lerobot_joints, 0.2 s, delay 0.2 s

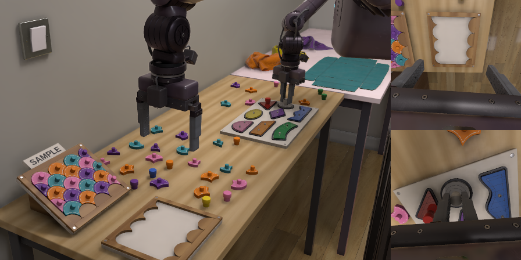R joints 76 99 -123 116 -45 -17 41, 234 -432 39, 0 0 -100, -86 51 0, 19. L joints 128 63 -141 97 -72 14 -173, 464 409 235, 0 0 -100, -93 36 0, 110. Torso joints 841. Base. Camera 251 1197 609, 18 -90 -40, -98 -20 1
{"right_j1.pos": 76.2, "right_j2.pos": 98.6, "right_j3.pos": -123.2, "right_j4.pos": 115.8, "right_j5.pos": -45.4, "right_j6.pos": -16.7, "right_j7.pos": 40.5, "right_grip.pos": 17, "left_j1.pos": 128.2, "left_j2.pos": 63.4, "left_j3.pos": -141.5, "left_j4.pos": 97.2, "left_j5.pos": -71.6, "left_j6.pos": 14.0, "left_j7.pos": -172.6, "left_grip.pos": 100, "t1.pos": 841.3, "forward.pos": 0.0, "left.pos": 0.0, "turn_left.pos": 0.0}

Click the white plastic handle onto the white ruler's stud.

{"right_j1.pos": 76.3, "right_j2.pos": 99.0, "right_j3.pos": -122.8, "right_j4.pos": 116.1, "right_j5.pos": -45.6, "right_j6.pos": -17.0, "right_j7.pos": 40.5, "right_grip.pos": 0, "left_j1.pos": 128.2, "left_j2.pos": 63.4, "left_j3.pos": -141.5, "left_j4.pos": 97.3, "left_j5.pos": -71.6, "left_j6.pos": 13.9, "left_j7.pos": -172.6, "left_grip.pos": 100, "t1.pos": 841.5, "forward.pos": -0.1, "left.pos": -0.1, "turn_left.pos": 0.0}
